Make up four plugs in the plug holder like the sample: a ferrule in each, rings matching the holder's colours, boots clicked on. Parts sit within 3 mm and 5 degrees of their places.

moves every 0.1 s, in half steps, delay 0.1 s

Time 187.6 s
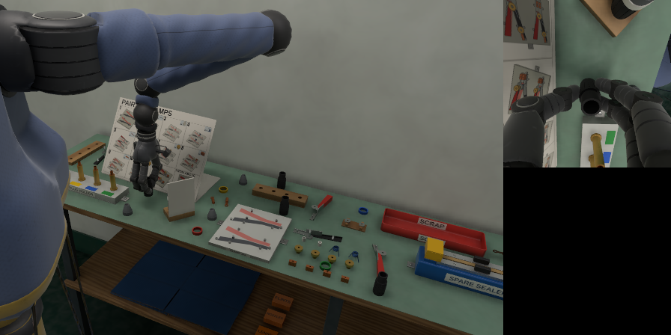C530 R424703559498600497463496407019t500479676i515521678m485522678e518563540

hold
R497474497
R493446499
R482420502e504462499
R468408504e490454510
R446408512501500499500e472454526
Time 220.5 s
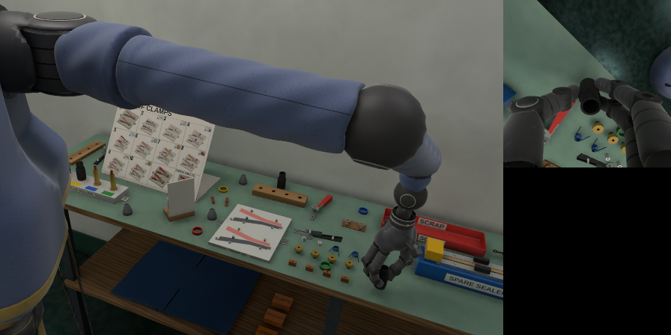C530 R605702462496600499405496468019t500479676i515520678m485521678e551561386

R480462514
R459456530500498500500
R435456549500496500500
R414464564501494499500e507502510
R400472576501492499500
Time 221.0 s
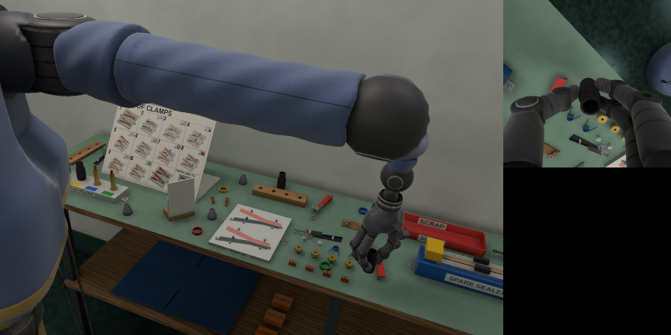C530 R594693470497600500406497466019t500479676i515520678m485521678e551557384

R397478581501490499500e516510532
R396482583500490500500e519514544
R395484581500490500500e517512551
R395484581501488499500e520506556
R395482581501488499500e520508562
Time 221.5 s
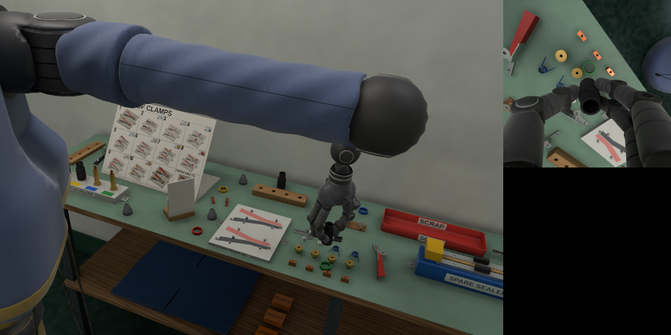C530 R567688491499600500409500458019t500479676i515520678m485521678e553558391

R395484579501488499500e520516571
R396480580501486499500e522502580
R393484580501486499500e522502586
R393484580501486499500e519506595
R393484580501486499500e518506599
